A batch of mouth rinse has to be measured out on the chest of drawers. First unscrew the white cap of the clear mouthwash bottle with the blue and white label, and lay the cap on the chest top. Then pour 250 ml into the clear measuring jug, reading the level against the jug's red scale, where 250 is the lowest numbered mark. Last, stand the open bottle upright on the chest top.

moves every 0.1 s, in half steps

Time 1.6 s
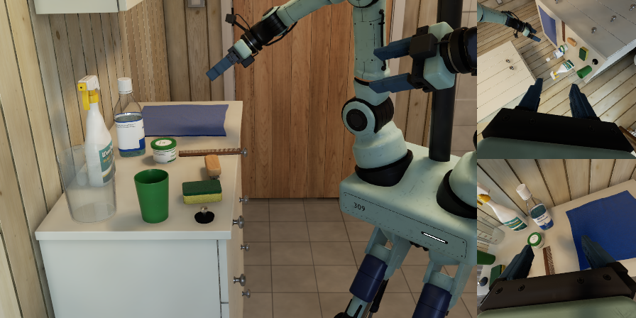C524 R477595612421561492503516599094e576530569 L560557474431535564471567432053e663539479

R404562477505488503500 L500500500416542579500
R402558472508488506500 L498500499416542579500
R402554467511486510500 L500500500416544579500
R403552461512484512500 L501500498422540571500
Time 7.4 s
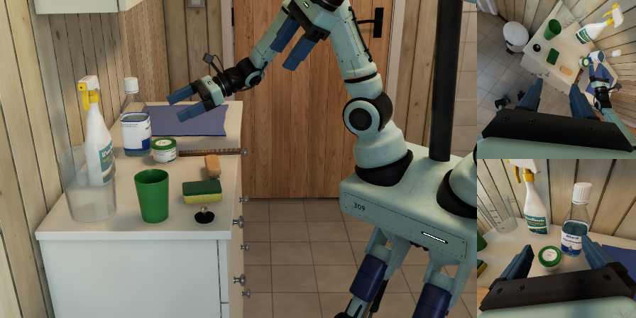C524 R454610587411535472465486593094e555536587 L522559511447583518466461585053e624533498

R446530532486532479500
R441530524487528480500
R437530520490524484500
R432534511492518489500
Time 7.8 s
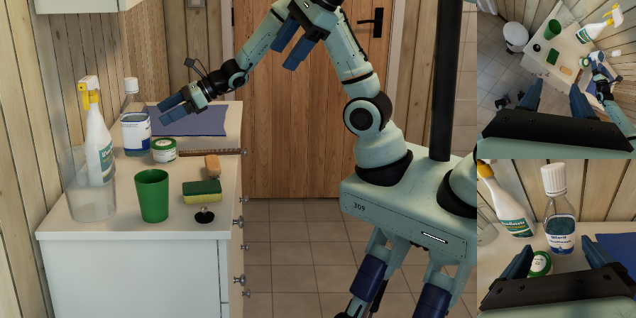C524 R443616592412544485482498598094e548539590 L522559511447583518466461585053e624533498

R429538503495512493500
R428538496
R432536493
R443530494
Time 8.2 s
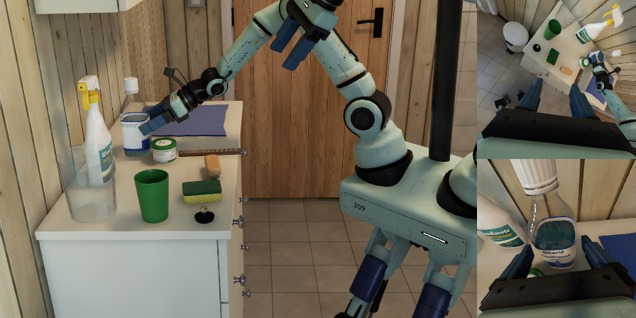C524 R429623592413547489488501599094e537547594 L522559511447583518466461585053e624533498

R457524497
R473514496
R486508497
R492502498
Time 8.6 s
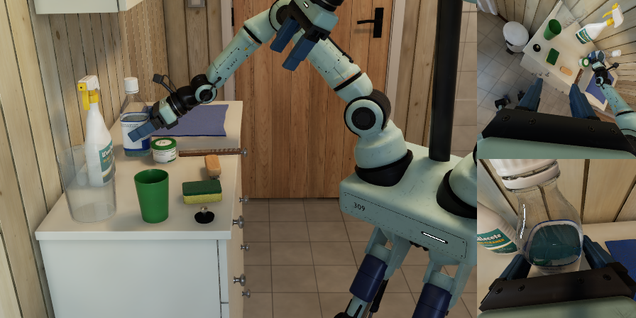C524 R423627591412547489488500599094e532551595 L522559511447583518466461585053e624533498

hold
hold
R502500501500500500474
hold
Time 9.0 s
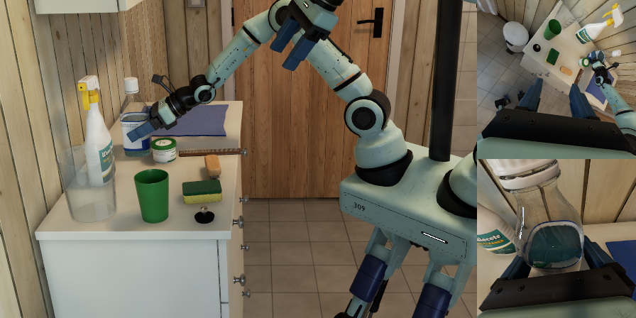C524 R423627591412547489488500599080e532551595 L522559511447583518466461585053e624533498

hold
hold
R500498500500500500495
R500492500 L496500503
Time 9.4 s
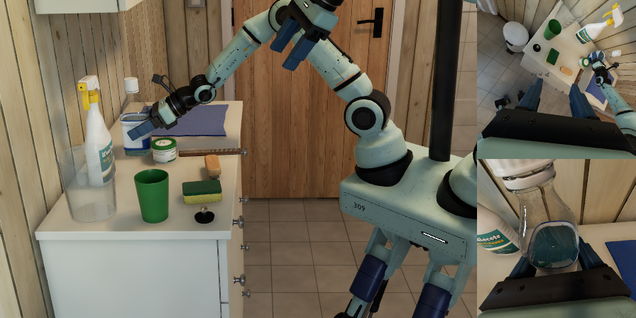C524 R423627591412547489488500599071e532551595 L522559511447583518466461585053e624533498

R503482499 L492502507497502501500
R504460500502498501500 L484504514495504502500
R509440500503496504500 L480504519494506504500
R523420503504492506500 L474506525493508505500
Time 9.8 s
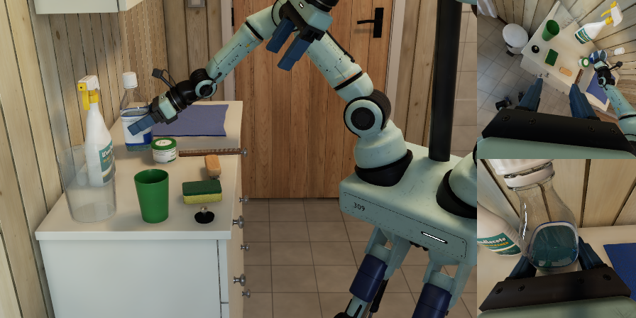C524 R424621592412547488487499599070e535549595 L519560513447583517469463587053e622533499

R538416499506488510500 L470506530493508505500
R551416492509482513500 L467506531490510506500
R556426477512476517500 L467506531490510506500
R553442451513472520500 L467506531490510506500
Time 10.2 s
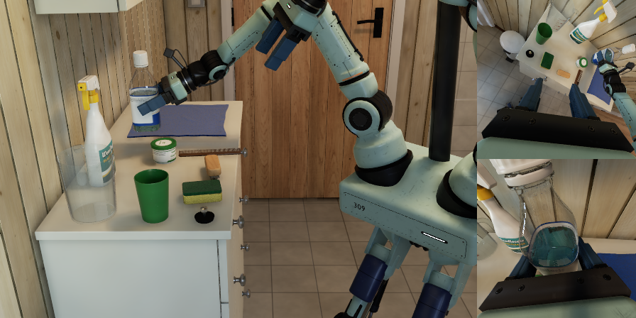C524 R432606590411541481476493597070e546540591 L513561519445582515475467591053e617534503

R547458427514472521500 L465506530491508505500
R538470405514470522500 L465508530491508505500
R533478393514470522500 L465508530490508506500
R532482391514470522500 L466506532492510507500
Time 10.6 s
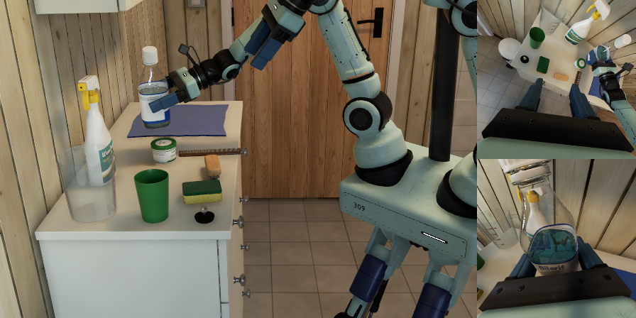C524 R440600574411531467461480590070e552537587 L507562524443581513481472594053e611536507

R535486397514470521500 L466506532492510507500
R536490413514470521500 L467506531490510506500
R537494425514470522500 L467506531490508506500
R539498439514470522500 L466506532491510505500
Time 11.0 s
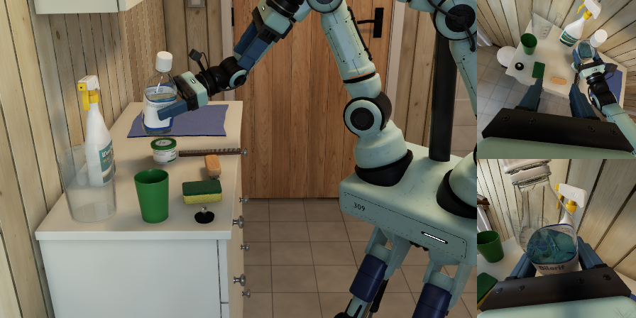C524 R446598557415522453448466578070e553536586 L500563530441580512488477597053e606538511

R540502446514470522500 L466508532491510505500
R542502452516468521500 L465508530491508505500
R541502453514470521500 L467506531492508507500
R538502459513472520500 L471504528492508507500
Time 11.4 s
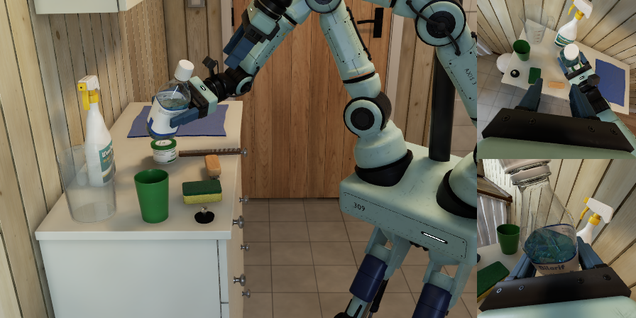C524 R454599547423516439439451563070e552536586 L494565536439579511495482598053e599542515

R532502462512476517500 L475504523493508505500
R524502474509484513500 L482504518
R515500483505490507500 L488502512496504503500
R509500491
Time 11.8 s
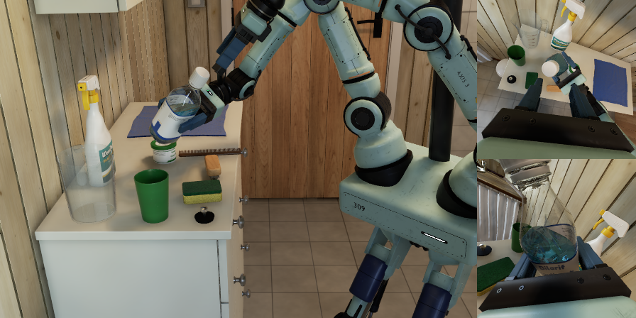C524 R459600542429514431437442553070e552537586 L490565540438577510499486599053e596545518

hold
hold
R500498500499500502500
hold
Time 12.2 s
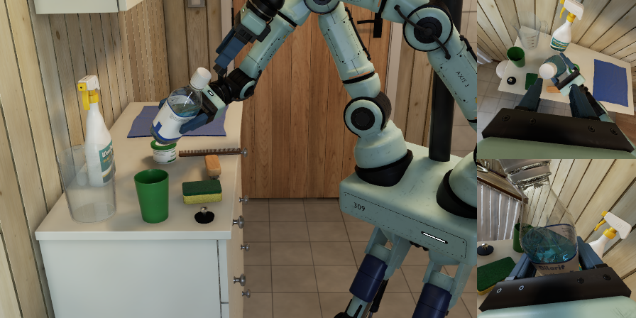C524 R459600541430514430437442552070e552537586 L490565540437577510500486599053e596545518

hold
R503498504500500500492 L503500499504500497500
R508498506 L504502497507500495500
R519498512500500500504 L507502495514502494500
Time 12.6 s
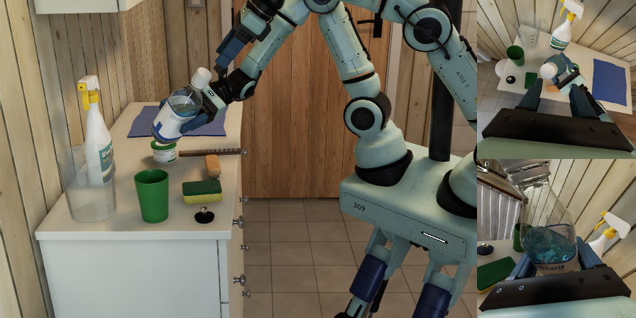C524 R460600542430514430437442552069e552537586 L490565540438578512499484599053e595545518

R526498515 L511504492521502490500
R530498520 L514502489524502487500
R530498520 L513502491524504487500
R524498514 L510500494518504491500
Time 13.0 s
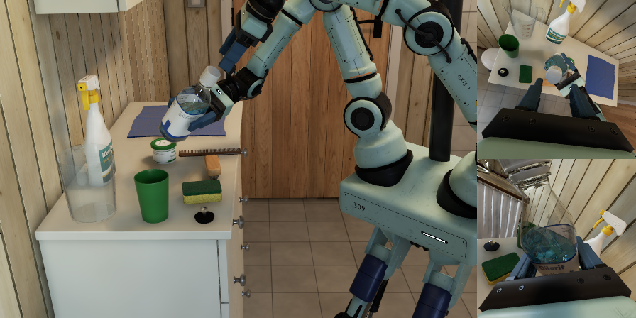C524 R465600545430514430437442552069e555535585 L492566538444579524499471596053e594546513

R516496508 L506500496512502493500
R507498504
hold
hold
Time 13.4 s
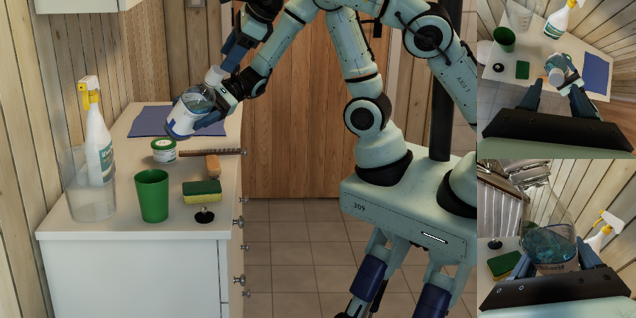C524 R467600546430514430437442552069e557535584 L493566538447580529499466594053e593546511

hold
L497504501
L494510504
L489518508
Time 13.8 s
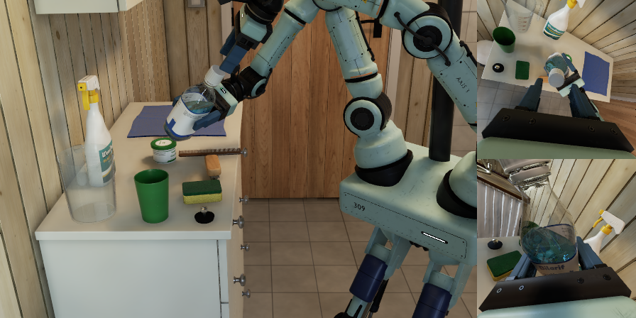C524 R467600546430514430437442552069e557535584 L492567538447580529499466594053e593547511

L484524510
L481530511
L479534512
L481530511
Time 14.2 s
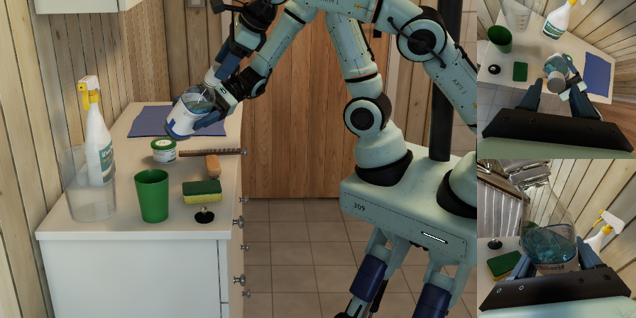C524 R467600546430514430437442552069e557535584 L489572540447580529499466594053e590549512

L484526510
R502498501 L488518507
L493512505
L496506503
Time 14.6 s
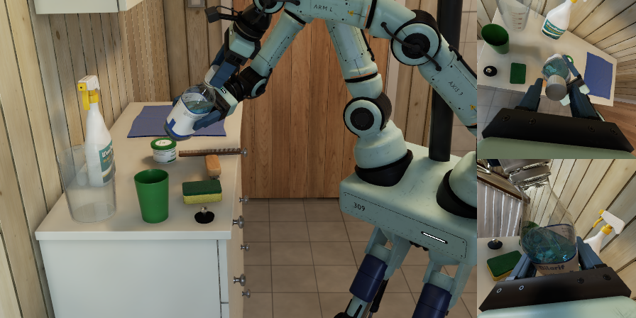C524 R467600546430514430437442552069e557535584 L486576542447580529499466594053e588550513

hold
R500498500
L500498500500500500462
hold
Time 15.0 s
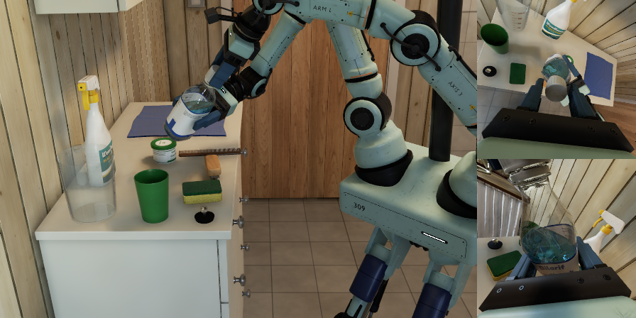C524 R467600546430514430437442552069e557535584 L486576542447580529499466594037e588551513

hold
hold
R500498500501500503500 L502500501503498499500
L502500501510484494500
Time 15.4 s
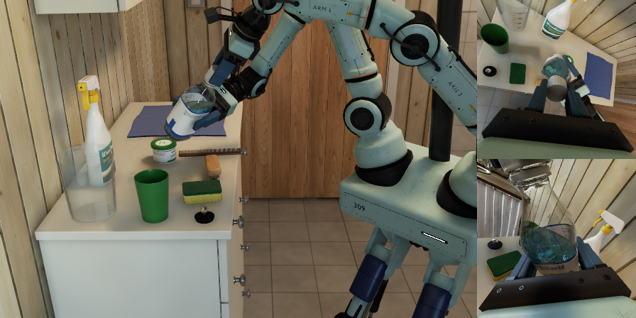C524 R467600546430514430437442552069e557535585 L486576542447580529499465594036e588551513

L500500500522466486500
L502500501540440477500
L502498501556418472500
R500496500497504501504 L503498504566406466500
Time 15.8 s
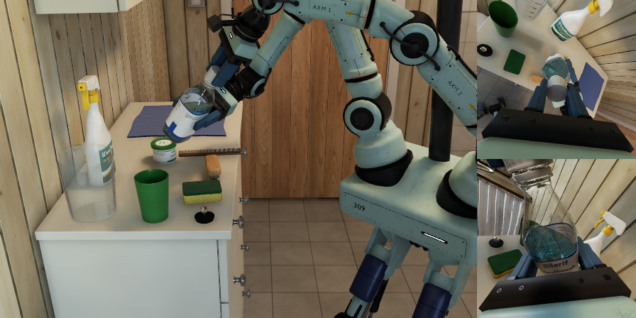C524 R467600546431514429436441550068e556535585 L486576542447580527466450580036e588550514

L504498502569402465500
L502500501567402464500
R498498499 L502500501564404465500
L502502501564404465500e503500517
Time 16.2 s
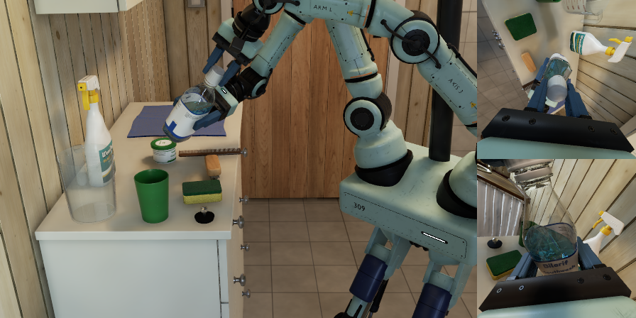C524 R467600546430513430438441551068e557535585 L486576542447580528421441517036e588551516

L502502501564404465500
L504502500564404465500
L504502500564404465500
L504504500565404463500
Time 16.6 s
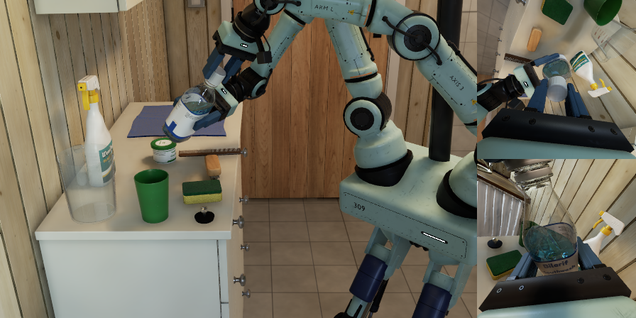C524 R467600546430513429438441551068e556535585 L486576542446579528423467446036e589550519

L504504500565406463500
L504504502565406463500
L504504502563406462500
L505504503564406460500
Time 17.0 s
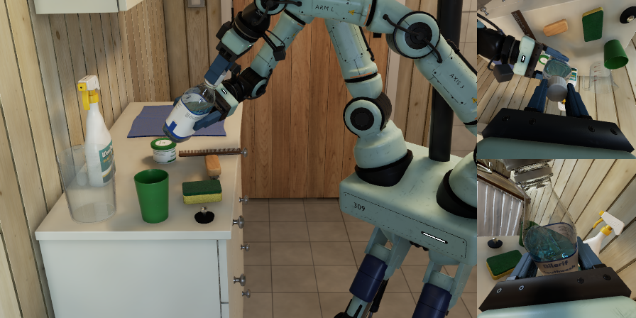C524 R467600546430513430437441551068e556535585 L485576542446579528469512406036e589550521

L505504503566406461500e496506516
L505504503565406463500
L507506504565406463500
L507506504566406461500
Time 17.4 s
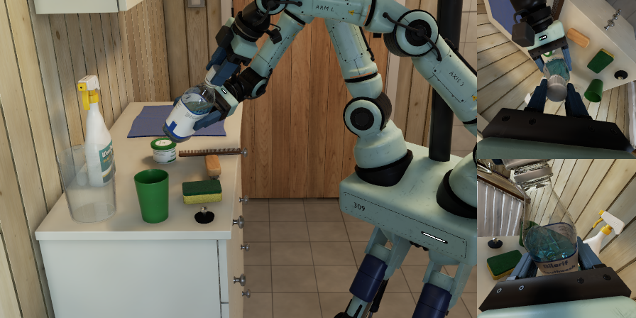C524 R467600547430513430437441551068e556535585 L485576541445579528532550420036e590550524

L505506503566406461500
L504504504566408461500
L506504505566408461500
L506504505568406462500
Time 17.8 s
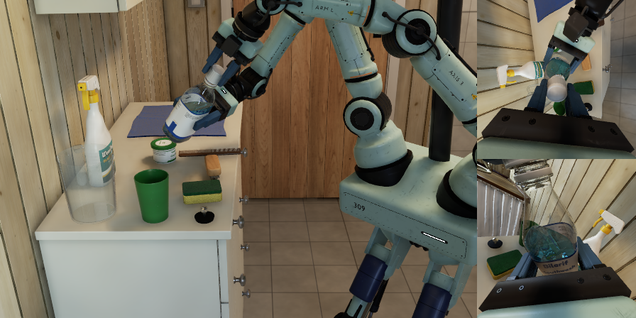C524 R467600547430514430437442552068e556535585 L485576541445579527577560480036e589551525

L506504505568406462500
L504504504568408462500
L504502506565410463500
L504502506555422469500e493510510
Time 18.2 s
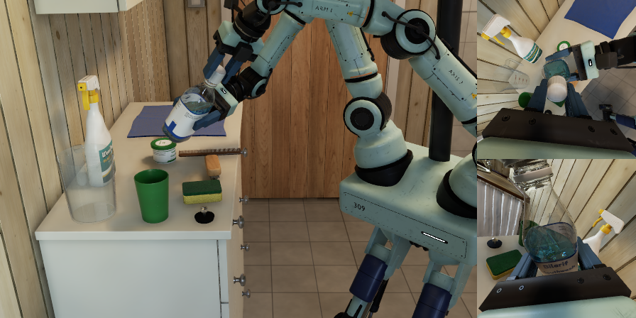C524 R467600547430513430437442552068e556535585 L486576542447580528579534551036e589552527

L502502501543438477500
L504496500525464486500
L508490497
L508490497503496499500
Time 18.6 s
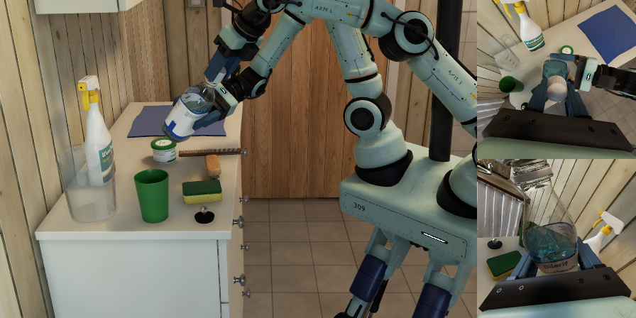C524 R467599546430513430437442552068e557535585 L487575542447580529563514577036e588553527

L505494498
L503498499
hold
hold
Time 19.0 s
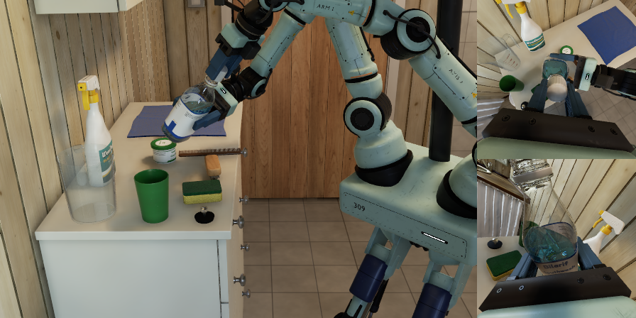C524 R467600546430513430437442552068e557535585 L487574541447580529562514577036e589552528

L504494497
L509488495
L516476490
L523468485498502499500
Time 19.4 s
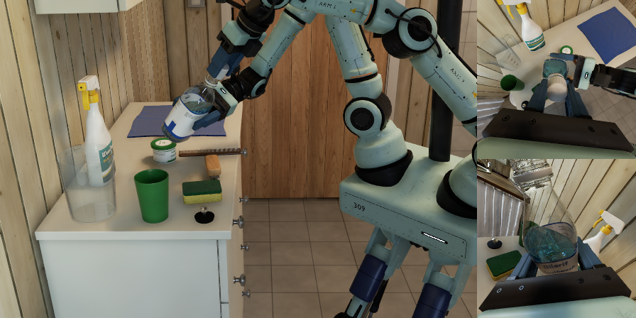C524 R467600546430513430437442552068e557535584 L489572541447580529562514577036e590551527

L530464470496504498500
L535468452493510496500
L535480428487516494500
L535496412482524491500
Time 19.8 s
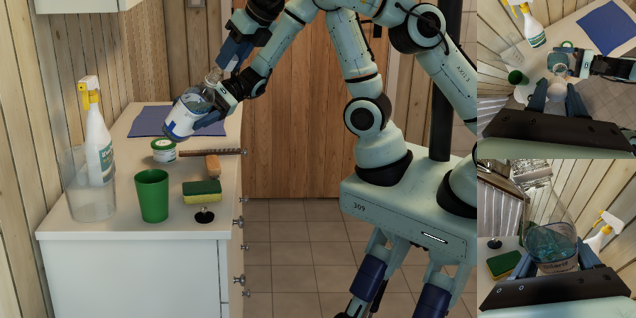C524 R467600546430513430437442552068e557535584 L495567532450582528567516573036e592548522

L526522410478528489500
L515546420477532488500
L500576442476532490500
L486598462476532490500e466530501
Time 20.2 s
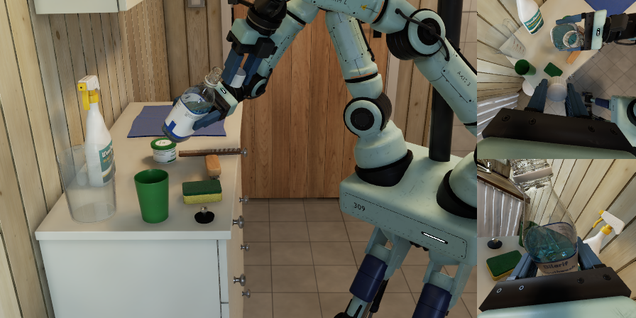C524 R467600546430514430437442552068e557535585 L498574517461589524581520556036e589550515

L477614475474532489500e461538512
L472620480474530489500
L472620480474530489500
L473620482477532488500
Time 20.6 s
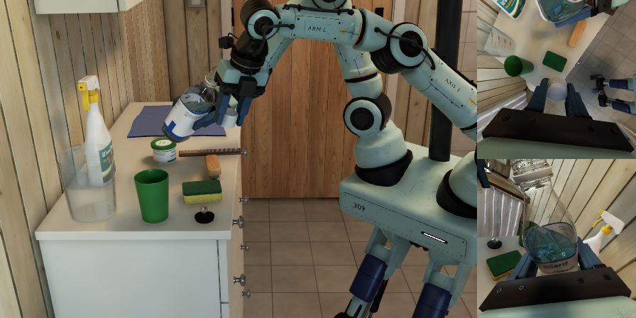C524 R467600546430514430437442552068e557535585 L493596513472595516591522534036e581558517

L473620482477532488500
L473620482476530490500
L477620484478528491500
L479616488479526492500
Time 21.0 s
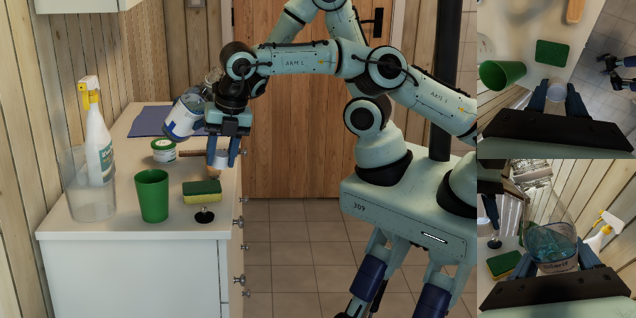C524 R467600546430514430437442552068e557535585 L488619510481598506598518512036e573570518

L485606490485520495500
L489594495488514496500
L495572497495508497500
L498552499
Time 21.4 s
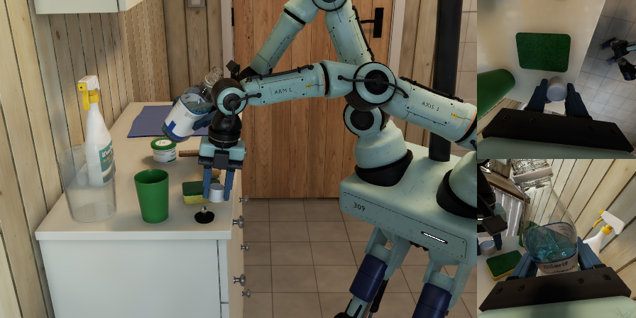C524 R467600546430513430437442552068e557535585 L486637509484599500599516500036e569578519

L501530498
L502516501500500500517e499504511
hold
L500502500
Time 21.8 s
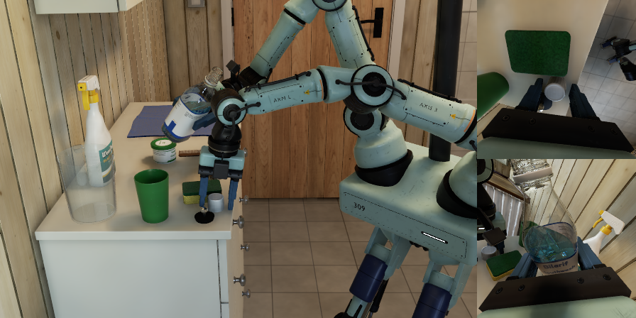C524 R467600546430513430437442552068e557535585 L486641508485599500599515500053e569579521

hold
L501498498
L502492501
R501496498 L504482502
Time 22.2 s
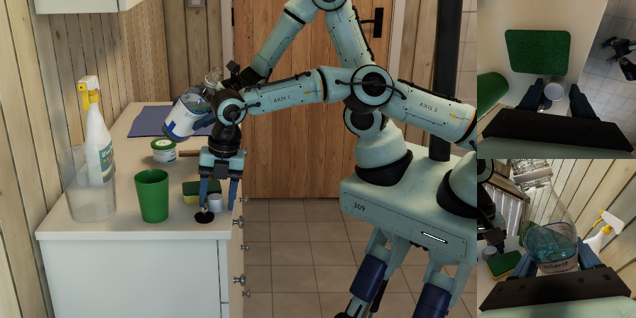C524 R467600546430513430437442552068e556535585 L486641508485599500599515500053e569579521

R499494493497500496500 L507466499499500502500
R499488484495500493500 L509450495500500504500
R499480466491500487500 L514432489499500511500
R496472449487502480500 L518420482499500520500
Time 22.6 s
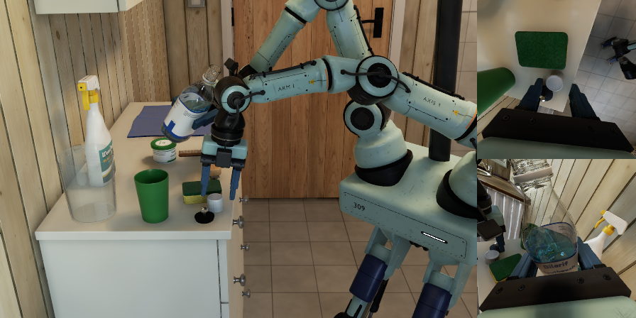C524 R466598543431515430435446553068e558534584 L487632508482598499598518500053e572573521

R494466435482502473500 L523412476499500529500
R494460426479502470500 L527414469498500535500
R494458421478502467500 L528422465497500541500
R494456421478502467500 L527432464497500543500e590414502
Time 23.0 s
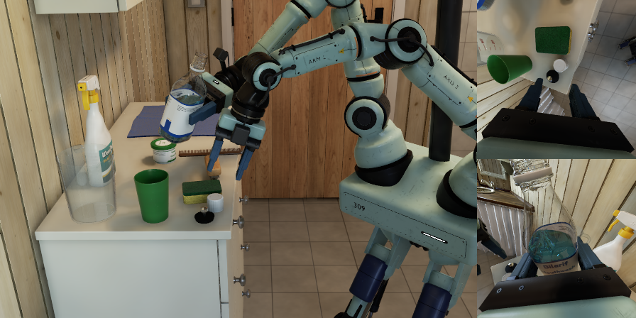C524 R465592530433519428427467559067e562533582 L491616502461592499592539499053e586554523

R494456421478502467500 L526442466497500543500
R494456421478502467500 L525448468497498541500
R495458420479502465500 L523454471497498537500
R493460420479502465500 L520458474497500532500
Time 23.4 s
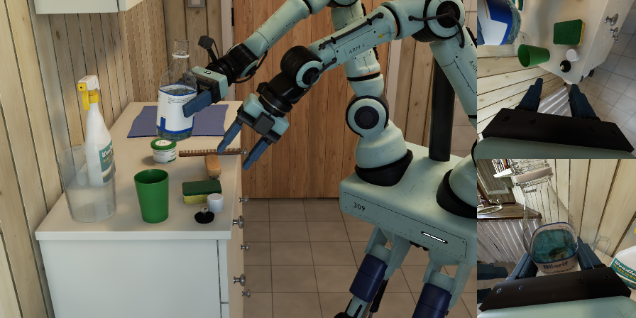C524 R464584515437524426423492563067e562533582 L496606496438578497578562499053e602541520

R488468425478502467500 L514470480497500525500
R482482433478502467500 L510480489498500517500
R473502442477502466500 L504492496
R465520449477502466500
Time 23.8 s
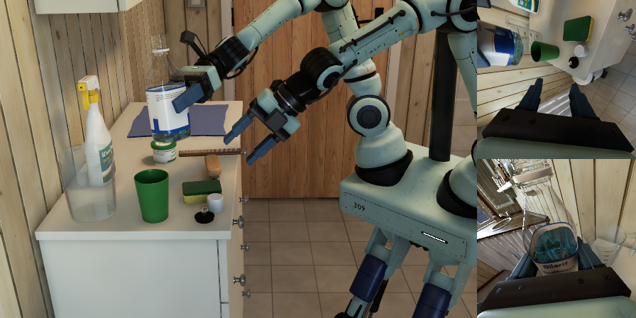C524 R461580502442527423425518564067e554535583 L498602494428570496570572498053e609537515

R460534455477502466500
R458540459478500467500
R456542463479500465500
R454544462479502465500e420556500
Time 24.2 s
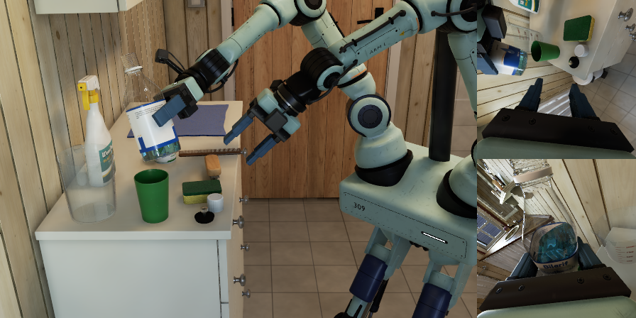C524 R453588493448529420432543560067e539543583 L498602493428570496570572498053e609537515

R455542460479502465500
R455542460478502467500
R460536463479502470500
R464532469482502473500
